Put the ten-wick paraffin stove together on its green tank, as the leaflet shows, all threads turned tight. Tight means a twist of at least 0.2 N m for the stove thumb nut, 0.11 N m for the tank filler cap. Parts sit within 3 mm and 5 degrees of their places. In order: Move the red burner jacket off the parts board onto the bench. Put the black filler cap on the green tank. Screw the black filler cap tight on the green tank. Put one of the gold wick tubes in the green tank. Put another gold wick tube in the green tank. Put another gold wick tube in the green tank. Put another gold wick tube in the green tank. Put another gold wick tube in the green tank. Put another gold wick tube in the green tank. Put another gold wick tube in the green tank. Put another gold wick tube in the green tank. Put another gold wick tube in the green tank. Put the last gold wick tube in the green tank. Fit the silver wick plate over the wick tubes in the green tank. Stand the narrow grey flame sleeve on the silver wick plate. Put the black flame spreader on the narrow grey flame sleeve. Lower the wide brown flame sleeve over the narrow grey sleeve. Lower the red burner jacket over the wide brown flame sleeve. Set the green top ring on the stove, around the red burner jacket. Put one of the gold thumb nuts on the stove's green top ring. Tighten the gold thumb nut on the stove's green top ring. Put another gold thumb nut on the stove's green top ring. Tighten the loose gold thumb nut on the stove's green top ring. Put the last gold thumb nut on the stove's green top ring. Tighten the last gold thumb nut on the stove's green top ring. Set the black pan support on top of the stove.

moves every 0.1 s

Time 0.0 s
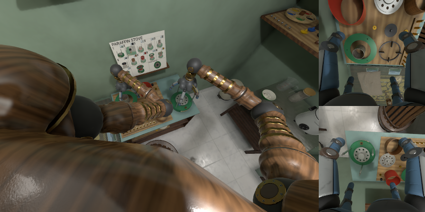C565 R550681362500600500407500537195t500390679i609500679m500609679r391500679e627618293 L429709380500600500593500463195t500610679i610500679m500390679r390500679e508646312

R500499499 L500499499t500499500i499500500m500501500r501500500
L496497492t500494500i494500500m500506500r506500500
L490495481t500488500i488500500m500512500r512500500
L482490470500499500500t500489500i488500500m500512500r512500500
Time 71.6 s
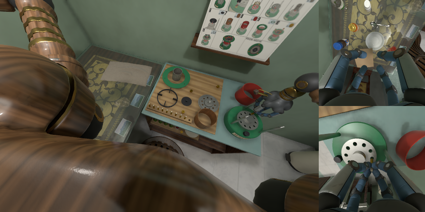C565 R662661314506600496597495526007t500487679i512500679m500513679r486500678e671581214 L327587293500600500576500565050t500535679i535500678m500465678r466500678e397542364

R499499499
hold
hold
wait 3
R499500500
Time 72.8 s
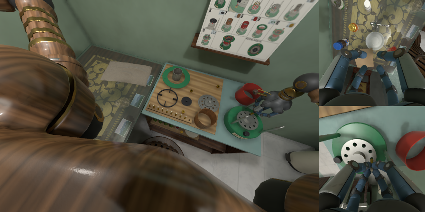C565 R662662315507600496597494526007t500487679i512500679m500513679r486500678e671582215 L327587293500600500576500565050t500535679i535500678m500465678r466500678e397542364

R499512500
R500510499
R500510499
R500509499
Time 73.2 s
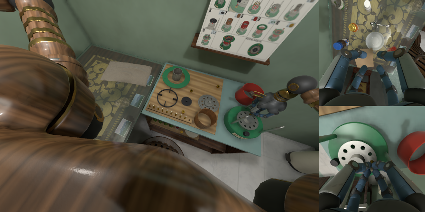C565 R662667315508600495596494526007t500487679i512500679m500513679r486500678e671585216 L327587292500600500576500565050t500535679i535500678m500465678r466500678e397542364

R500505499
hold
R500500499
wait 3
Rt500504498i494499497m500494497r506500497
Rt500501500i499500500m500499500r501500500
Rt500499500i501500500m500501500r499500500
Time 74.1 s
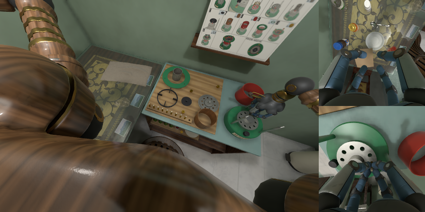C565 R662669315508600495596494526009t500486679i514500680m500515679r485500679e671585216 L327587293500600500576500565050t500535679i535500678m500465678r465500678e397542364

Rt500498500i502500500m500502500r498500500
Rt500498499i502500499m500502499r498500499
Rt500497499i503500499m500503499r497500499
Rt500497500m500503500r497500500
Ri504500500
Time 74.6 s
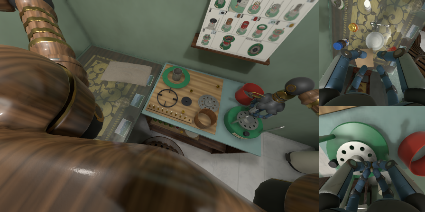C565 R662669315508600495596494526015t500483678i516500678m500517678r482500678e671586216 L327587292500600500576500565050t500535679i535500678m500465678r465500678e397542364

R499492499r500500501
R497479499t500499500e503487502
R486472502e503486507
R467474506r499500500e502491515
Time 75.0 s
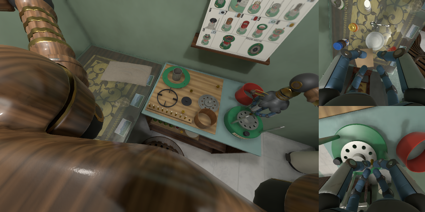C565 R659661316508600496596494526017t500481679i519500679m500518679r482500679e672581216 L327587292500600500576500565050t500535679i535500678m500465678r466500678e397542364

R453481508r499500500e501496523
R447487509500499501500e500499527
R446493508500498501500e499503528
R446499506500497501500e497508530
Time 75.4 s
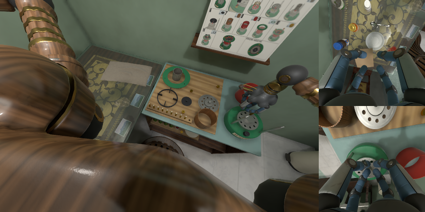C565 R640655319508600496596494526018t500481679i519500679m500518679r481500679e672581226 L327587293500600500576500565050t500535679i535500678m500465678r466500678e397542364

R446503504500497502500e496510530
R446505502500496502500e495511530
R446506500500496502500e493512531
R445506497501496502500e491513531
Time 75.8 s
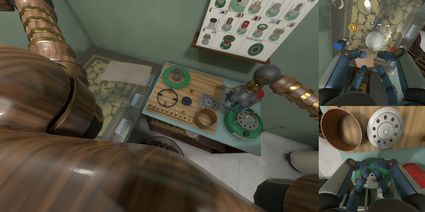C565 R613657321506600496595495532018t500481679i519500679m500518679r481500679e670585239 L327587292500600500576500565050t500535679i535500678m500465678r466500678e397542364

R446507495501495502500e491514529
R446507494500495502500e489515532
R446507493500495502500e486516535
R447508493501495502500e484516535
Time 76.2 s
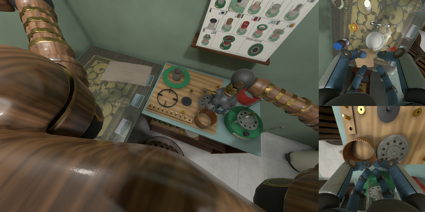C565 R589660319505600497592497539018t500481679i519500679m500518679r481500679e665591254 L327587292500600500576500565050t500535679i535500678m500465678r466500678e397542364

R447508494501495502500e482517536
R447508493501495502500e479517537
R449513491501495502500e477519534
R452520489501494503500e476522528
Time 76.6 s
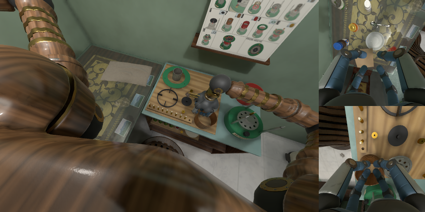C565 R568664317503600499589498545018t500481679i519500679m500518679r481500679e656599270 L327587292500600500576500565050t500535679i535500678m500465678r466500678e397542364

R458527488500494503500e478524521
R466531488501495502500e480524514
R478530491501496502500e486520506
R491526494e493513499
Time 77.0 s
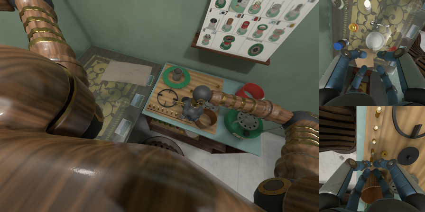C565 R550678312501600500585500553018t500481679i519500679m500518679r481500679e648608277 L328587292500600500576500565050t500535679i535500678m500465678r466500678e397541364

R499517498e498508496
R501507499
hold
hold
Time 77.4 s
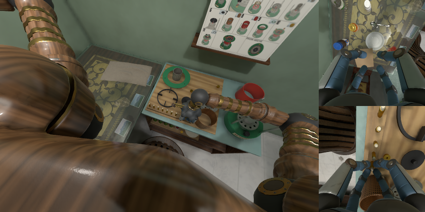C565 R550682312500600500585500553018t500481679i519500679m500518679r481500679e647610276 L328587292500600500576500565050t500535679i535500678m500465678r465500678e397541364

hold
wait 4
R501500498
hold
R501499499
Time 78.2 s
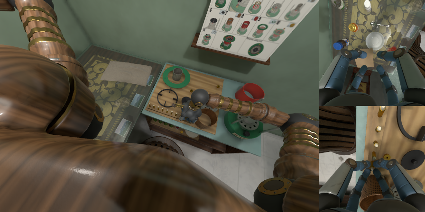C565 R550682312500600500585500553018t500481679i519500679m500518679r481500679e647610276 L328587292500600500576500565050t500535679i535500678m500465678r465500678e397541364

hold
Rt500502500i498500500m500498500r503500500
Rt500505500i495500500m500495500r505500500
Rr505500500
Rt500505500i495500500m500495500r506500500
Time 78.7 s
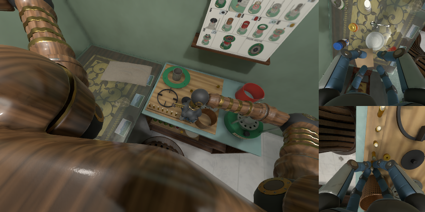C565 R550682312500600500585500553011t500485679i516500679m500515679r484500679e647610276 L328587292500600500576500565050t500535679i535500678m500465678r466500678e397541364

Ri495500500r506500500
Rt500501499i499500499m500498499r502500499
Rt500503497i494500496m500494496r505500496
Rt500506496i490500493m500489493r510500493
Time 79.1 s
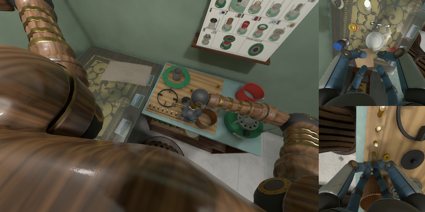C565 R550682312500600500585500553009t500486679i515500679m500514679r486500679e647610276 L328587292500600500576500565050t500535679i535500678m500465678r466500678e397541364

R501498499t500508496i487500493m500487493r512500493
R501487499
R503474499i489500494
R509462498e508481502
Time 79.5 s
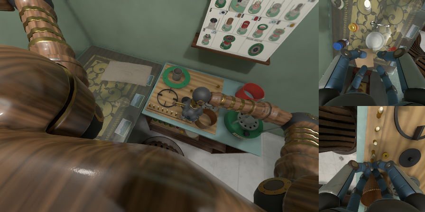C565 R550677312500600500585500553007t500487678i514500679m499513679r487500679e648608276 L328587292500600500576500565050t500535679i535500678m500465678r466500678e397541364

R516455497e513474498
R524454498e517472492
R529457499e519473486
R537465500e522475476
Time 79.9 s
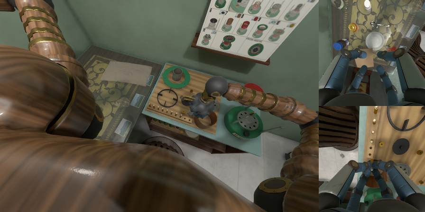C565 R560657312500600500585500553007t500487678i514500679m500513679r487500679e656597272 L328587292500600500576500565050t500535679i535500678m500465678r466500678e397542364

R544474501e524478466
R549484503e523483459
R552490504e520485457
R553493504e516487458
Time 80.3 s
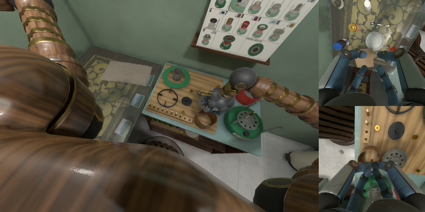C565 R580649313499600500585501553007t500487678i514500679m500513679r487500679e666589254 L328587292500600500576500565050t500535679i535500678m500465678r466500678e397541364

R553493504e513487460
R552494504e511488462
R552495503e508489466
R552497502e506491468
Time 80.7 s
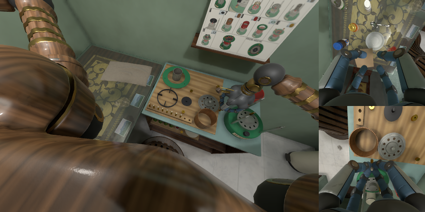C565 R603647315499600500585501553007t500487678i514500679m500513679r487500679e671584236 L327587292500600500576500565050t500535679i535500678m500465678r466500678e397542364

R553498502e504493470
R553500500e503494471
R552503498e502494473
R552505498
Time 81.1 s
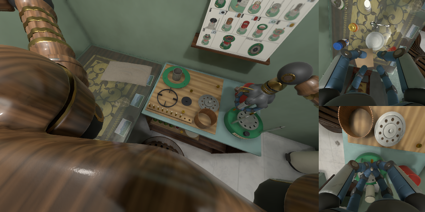C565 R623646316499600499585501553007t500487678i514500679m500513679r487500679e672581223 L327587292500600500576500565050t500535679i535500678m500465678r465500678e397542364

R552506498
R552506497
R549508498e500497485
R537514503
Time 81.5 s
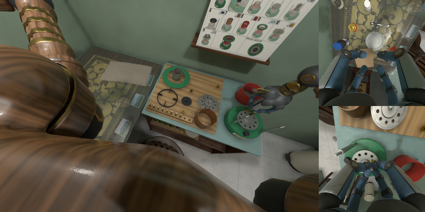C565 R649650315499600500585501553007t500487678i514500679m500513679r487500679e672581214 L327587293500600500576500565050t500535679i535500678m500465678r465500678e397542364

R522519507
R510522506
R502521502
R499513499
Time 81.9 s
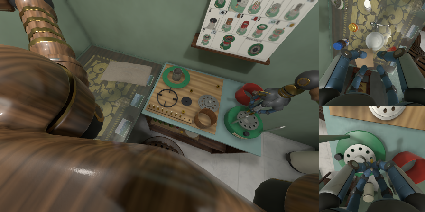C565 R655659318499600499585501553007t500487678i514500679m500513679r487500679e671585215 L327587293500600500576500565050t500535679i535500678m500465678r466500678e397542364

hold
hold
hold
hold
hold
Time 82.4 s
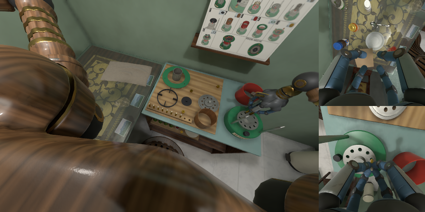C565 R655660318500600500585500553007t500487678i514500679m500513679r487500679e671586215 L327587293500600500576500565050t500535679i535500678m500465678r466500678e397542364

hold
R499505499
R499511498500500499500
R500513498
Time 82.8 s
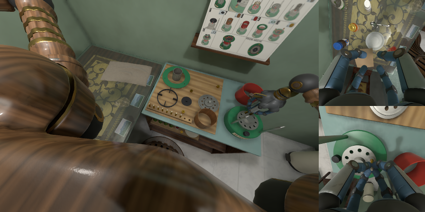C565 R655664317501600500585500553007t500487678i514500679m500513679r487500679e670587215 L327587292500600500576500565050t500535679i535500678m500465678r465500678e397542364

R500511499
R500510499t500508496m501489494e499504503
R500509499e500501501
R500505499
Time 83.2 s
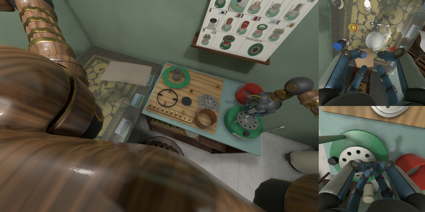C565 R655668317501600500585500553007t500487679i514500679m500513679r487500679e670589215 L327587292500600500576500565050t500535679i535500678m500465678r466500678e397542364

hold
hold
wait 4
R499500499
hold
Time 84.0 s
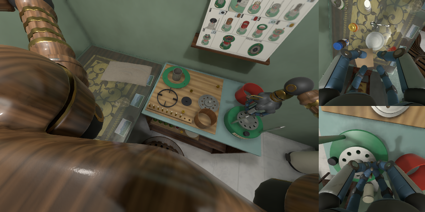C565 R655668318501600500585500553007t500487679i514500679m500513679r487500679e670589215 L327587293500600500576500565050t500535679i535500678m500465678r465500678e397542364

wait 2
Rt500504498i494500497m500494497r506500497
Rt500499500i499500500m500499500r501500500
Ri501500500m500501500r499500500
Rt500498500i502500500m500502500r498500500
Ri502500499m500502499r498500499
Rt500497500i503500500m500503500r497500500
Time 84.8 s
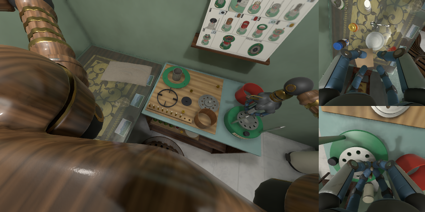C565 R654668318501600500585500553011t500484679i516500679m500515679r485500679e670589215 L327587293500600500576500565050t500535679i535500678m500465678r466500678e397542364

Ri503500500m500503500r497500500
Rt500498500i502500500m500503500r497500500
Rt500499500
Rt500499500
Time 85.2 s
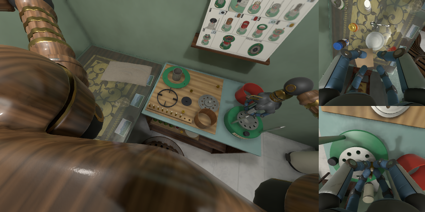C565 R654668317501600500585500553017t500482679i518500678m500519679r482500678e670589215 L327587292500600500576500565050t500535679i535500678m500465678r465500678e397542364

R500492499
R499479499
R493466497
R484457493e504480499
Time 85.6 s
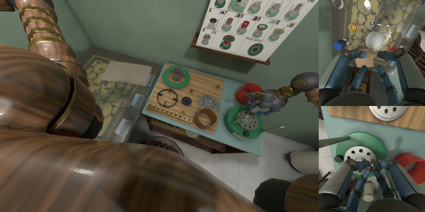C565 R652658317501600500585499553018t500481679i519500678m500519679r481500679e671586214 L327587292500600500576500565050t500535679i535500678m500465678r466500678e397542364

R474456492500499500500e504479502
R465462494e503483509
R457478498e502492517
R451498503500499501500e500502525
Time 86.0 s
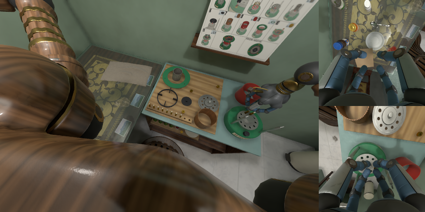C565 R636645316501600500584499554018t500481679i519500678m500519679r481500679e672579217 L327587293500600500576500565050t500535679i535500678m500465678r465500678e397542364

R449511506e498512530
R449516507500499501500e496516534
R449518507500498501500e495515536
R449518506e493516537
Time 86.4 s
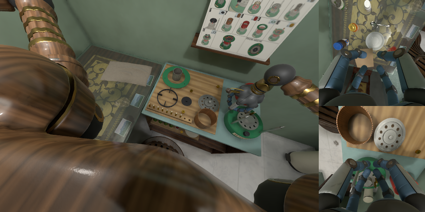C565 R616651319501600500583499555018t500481679i519500678m500519679r481500679e671584230 L327587293500600500576500565050t500535679i535500678m500465678r465500678e397542364

R449518504e491518537
R448517502500499500500e490518538
R448516500500498501500e487518538
R449515499500498501500e485520537
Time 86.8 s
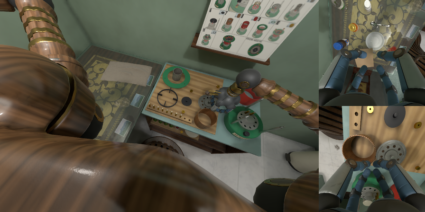C565 R593659320501600500582499557018t500481679i519500678m500519679r481500679e667591247 L327587292500600500576500565050t500535679i535500678m500465678r466500678e397542364

R449515497501498501500e483519537
R449515494
R449514493501498500500
R449513492500498500500
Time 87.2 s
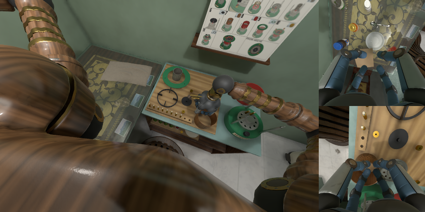C565 R568666318501600500581499559018t500481679i519500678m500519679r481500679e658600264 L327587292500600500576500565050t500535679i535500678m500465678r465500678e397542364

R448514492500498501500e472520538
R449516493e469519537
R453519494e469520532
R460522496
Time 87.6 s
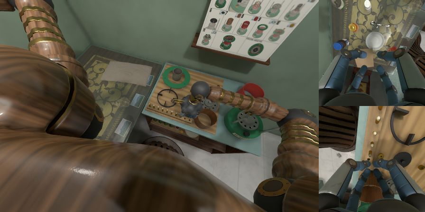C565 R548673316501600500580499560018t500481679i519500678m500519679r481500679e645609280 L328587292500600500576500565050t500535679i535500678m500465678r465500678e397542364

R473524497
R489523498
R499517498
hold
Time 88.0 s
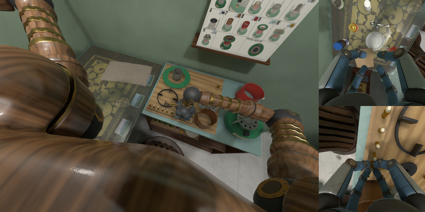C565 R541683316501600500580499560018t500481679i519500678m500519679r481500679e639615283 L328587292500600500576500565050t500535679i535500678m500465678r465500678e397541364

hold
hold
hold
hold
R501500499
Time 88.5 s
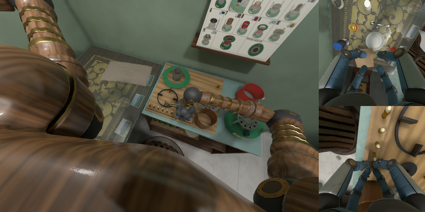C565 R541683316500600500580500560018t500481679i519500678m500519679r481500679e640616282 L328587292500600500576500565050t500535679i535500678m500465678r466500678e397541364

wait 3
Rt500503500i498500500m500498500r502500500
Rt500505500i496500500m500496500r504500500
Rt500505500i496500500m500495500r504500500
Rt500505500i495500500m500495500r505500500
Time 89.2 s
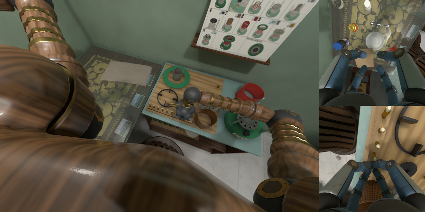C565 R541683316500600500580500560011t500485679i516500679m500516679r484500679e640616282 L328587292500600500576500565050t500535679i535500678m500465678r466500678e397541364

Rt500505500i495500500m500495500r505500500
Rt500500499i495500500m500500499r501500500
Rt500503497i496500497m500495496r504500497
Rt500507496i492500494m500490494r509500494
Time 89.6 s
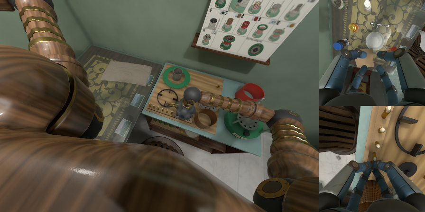C565 R541683316500600500580500560009t500486679i513500680m500515679r485500680e640616282 L328587292500600500576500565050t500535679i535500678m500465678r465500678e397542364

R501497499t500508496i491500493m500488494r511500493
R502486500t500506497i493500495m500491496r509500495
R506474501500499500500e505486506
R519466505500498500500i492500496e515477500
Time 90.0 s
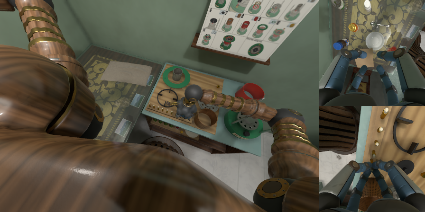C565 R542677316500600500580500561007t500487679i513500678m500514679r486500678e641613283 L328587292500600500576500565050t500535679i535500678m500465678r465500678e397541364

R534464508500497500500t500506497m500490495r509500495e524472489
R542465508500496500500t500507496i490500495m500489494r510500494
R545468507500494500500t500508496i489500494m500488493r512500494
R547472504500492500500
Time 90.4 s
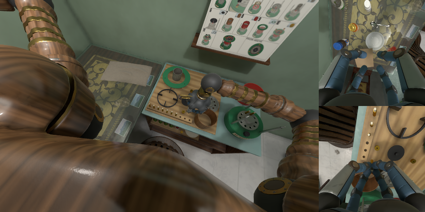C565 R559662320500600501575500566007t500488679i513500678m500514679r486500678e653601275 L328587292500600500576500565050t500535679i535500678m500465678r465500678e397541364

R549475502500491500500e526472468
R550477500500490499500r512500493e525471466
R551479499499489499500e523474464
R552482499499489500500e520478461
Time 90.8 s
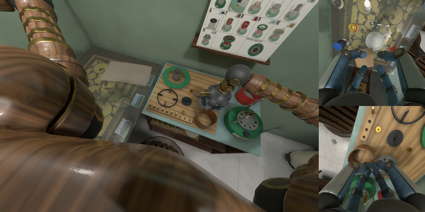C565 R578653320500600501566499575007t500488679i513500678m500514679r486500679e664589258 L327587292500600500576500565050t500535679i535500678m500465678r465500678e397542364

R553485499500490500500e516480461
R554489499500492499500
R555495499500493499500
R554501498500494500500
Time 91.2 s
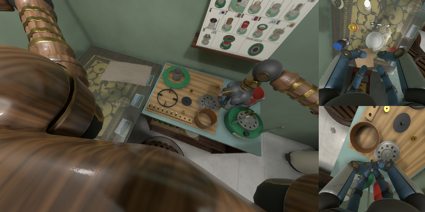C565 R604647321500600500553500585007t500488679i513500678m500514679r486500679e670582240 L327587292500600500576500565050t500535679i535500678m500465678r465500678e397541364

R554504498500495500500e505493467
R555506498500496499500e504493470
R555507497500496499500e503494472
R554506493501494499500
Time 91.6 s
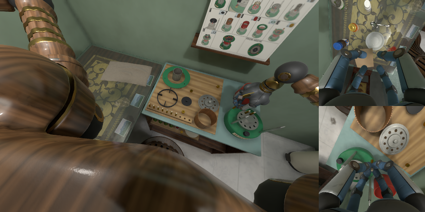C565 R625649320499600500547500588007t500488679i513500678m500514679r486500679e672580225 L327587292500600500576500565050t500535679i535500678m500465678r466500678e397542364

R551505488501492499500
R541510487500492499500
R528517490500494499500
R514522494500497499500e498508494
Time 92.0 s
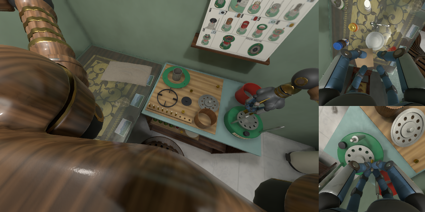C565 R645653316499600500537500593007t500488679i513500678m500514679r486500679e672581214 L327587293500600500576500565050t500535679i535500678m500465678r465500678e397542364

R504522497e498509500
R500513500e499506502
Re500502502
hold
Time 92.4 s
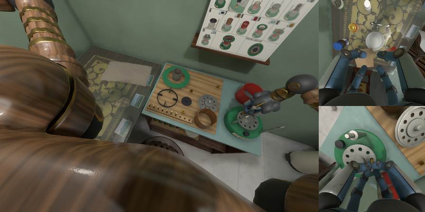C565 R647661315500600500536500593007t500488679i513500678m500514679r486500679e671584214 L327587293500600500576500565050t500535679i535500678m500465678r466500678e397542364

hold
hold
hold
R499506498
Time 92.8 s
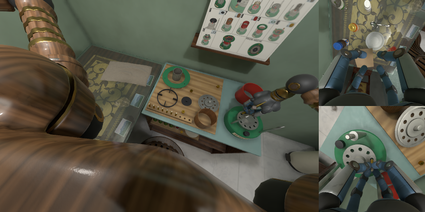C565 R647661315500600500536500593007t500488679i513500678m500514679r486500679e671584214 L327587293500600500576500565050t500535679i535500678m500465678r466500678e397542364

R498511497500500499500m499489494r512501493
R499512498
R500511499
R500510499
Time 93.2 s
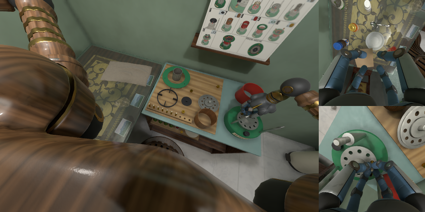C565 R647667315501600500536500593007t500488679i513500678m500514679r486500679e670587214 L327587293500600500576500565050t500535679i535500678m500465678r466500678e397542364

R500509499
R500505499
hold
hold
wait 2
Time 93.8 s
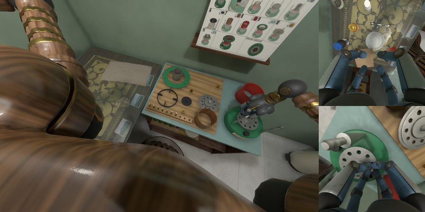C565 R647668315501600500536500593007t500488679i513500678m500514679r486500679e670588214 L327587293500600500576500565050t500535679i535500678m500465678r466500678e397542364

Rt500504497i495500497m499494497r506500496
Rt500499500i499500500m500499500r501500500
Ri501500500m500501500r499500500
Rt500499500i502500500m500502500r499500500
